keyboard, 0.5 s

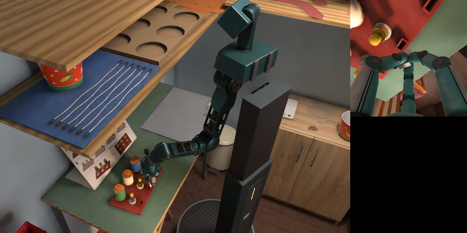R -106 1263 950, 0 100 0, 97 0 -24, 4, tips 0 -11 152, 9 5 152, -9 5 152. Base. Camera 2223, 1 66 75, 100 -1 0

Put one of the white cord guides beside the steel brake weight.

> a36 f4 s66 q19 x4
